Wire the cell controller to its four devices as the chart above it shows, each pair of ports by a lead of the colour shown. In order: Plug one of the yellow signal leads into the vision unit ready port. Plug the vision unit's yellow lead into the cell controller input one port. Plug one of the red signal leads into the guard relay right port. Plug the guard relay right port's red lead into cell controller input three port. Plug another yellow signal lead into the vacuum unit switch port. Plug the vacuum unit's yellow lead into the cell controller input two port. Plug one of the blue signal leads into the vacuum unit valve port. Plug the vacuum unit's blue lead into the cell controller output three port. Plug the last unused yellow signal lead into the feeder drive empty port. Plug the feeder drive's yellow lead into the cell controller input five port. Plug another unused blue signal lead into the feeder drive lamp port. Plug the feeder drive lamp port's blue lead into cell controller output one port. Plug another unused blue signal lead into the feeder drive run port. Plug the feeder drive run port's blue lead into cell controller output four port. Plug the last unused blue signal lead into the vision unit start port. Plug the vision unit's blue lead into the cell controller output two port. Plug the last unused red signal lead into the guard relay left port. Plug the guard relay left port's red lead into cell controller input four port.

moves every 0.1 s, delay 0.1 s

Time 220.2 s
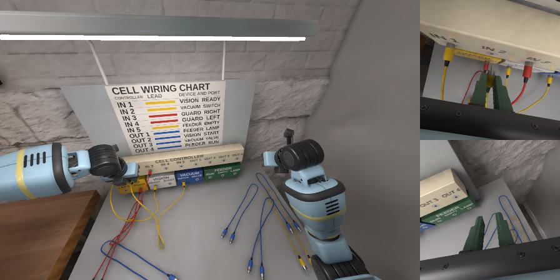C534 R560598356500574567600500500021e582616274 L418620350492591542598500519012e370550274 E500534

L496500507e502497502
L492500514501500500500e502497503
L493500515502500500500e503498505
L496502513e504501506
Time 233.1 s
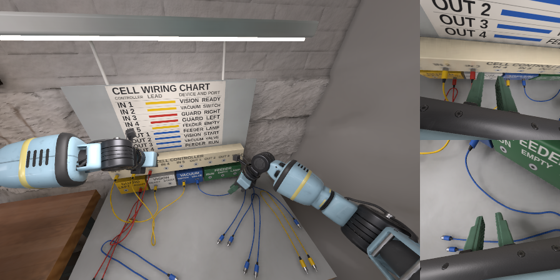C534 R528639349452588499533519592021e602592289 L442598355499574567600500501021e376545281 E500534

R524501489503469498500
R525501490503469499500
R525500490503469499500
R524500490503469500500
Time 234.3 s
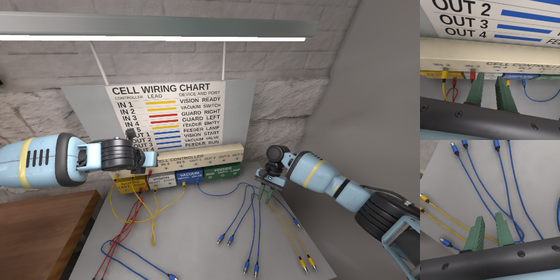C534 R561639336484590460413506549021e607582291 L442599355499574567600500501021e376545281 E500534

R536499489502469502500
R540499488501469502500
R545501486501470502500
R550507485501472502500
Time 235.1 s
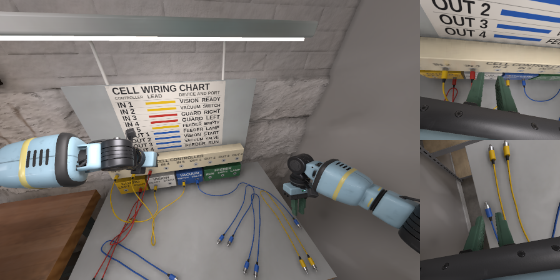C534 R593647327508591459402499480021e620580282 L442598355499574567600500501021e376545281 E500534

hold
hold
R500501500
R500503499500499500500
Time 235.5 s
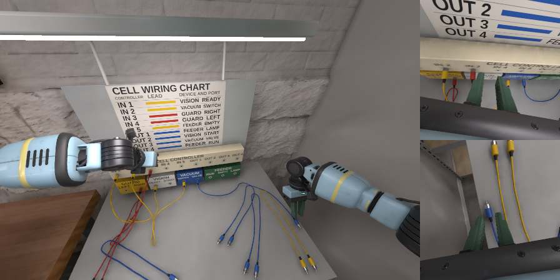C534 R593649327508591459402499479021e620581282 L442598355499574567600500501021e376545281 E500534

R503511494500497499500
R505520489500495499500e504503495
R504521490
R501516496
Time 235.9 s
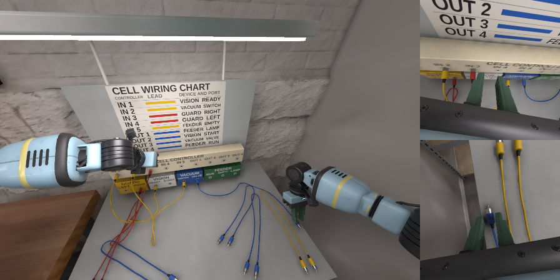C534 R595656323511590459403500474021e621582280 L442599354499574567600500501021e376545281 E500534

R500509499
hold
hold
R500500500500499500479
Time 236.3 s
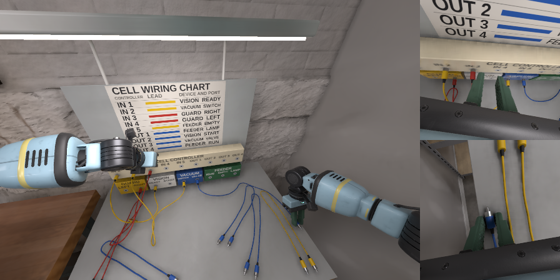C534 R595658323511591459403500474021e620583280 L442598354499574567600500501021e376545281 E500534

hold
hold
R500499501
hold
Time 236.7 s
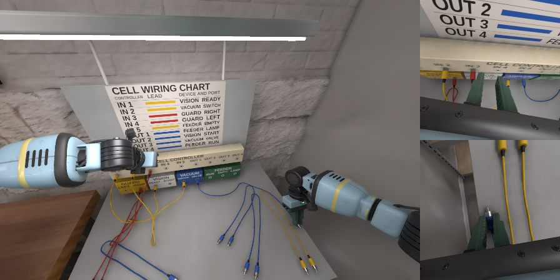C534 R595658323511591459404500473013e620583280 L442598354499574567600500501021e376545281 E500534

R500500500
hold
hold
hold
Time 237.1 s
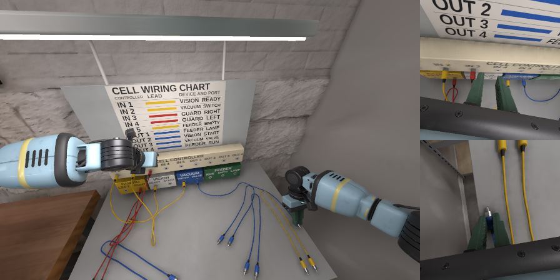C534 R595658323511591459404500473013e620583280 L442598354499574567600500501021e376545281 E500534

hold
hold
R500489500500501500500
R496478502500503500500
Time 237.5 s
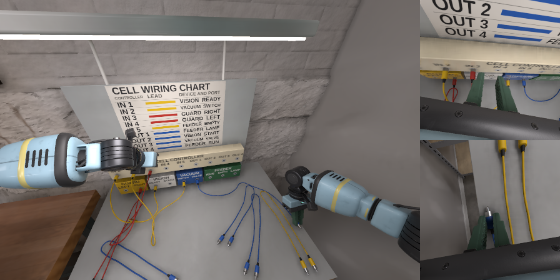C534 R595656323511590459403500474013e621583280 L442598354499574567600500501021e376545281 E500534

R482469508501512500500
R468467512500522500500
R462472516500527500500
R463481515500530501500
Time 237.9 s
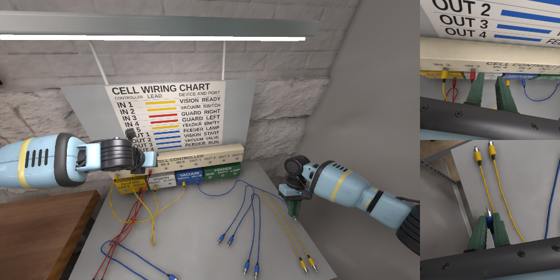C534 R583643328500591459400501501013e618580283 L442598354499574567600500501021e376545281 E500534

R467486514500531501500
R471488513500531501500
R475490511500531500500e498499501
R477491511501531500500
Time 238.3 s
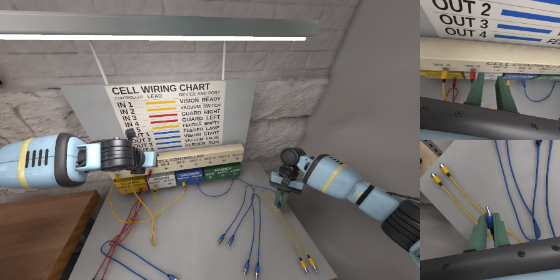C534 R570638333482591463411501546013e616581285 L442598355499574567600500501021e376545281 E500534

R479490511501531500500
R480492510500531500500
R481492510500531500500
R481492510500531500500
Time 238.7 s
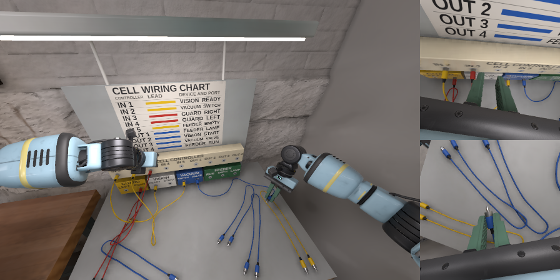C534 R561634338468592476441501581013e617582284 L442599355499574567600500501021e376545281 E500534

R482492511500531500500
R484492511500531500500
R484492511500531500500e504499497
R484492510500531500500
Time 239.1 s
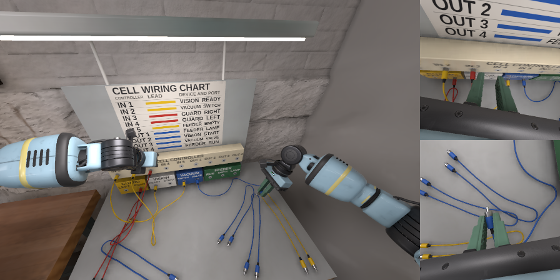C534 R554631342461592493484500599013e618583282 L442599355499574567600500501021e376545281 E500534

R484492510500530500500
R484492511500530500500
R484492511500531500500
R484492511500531500500
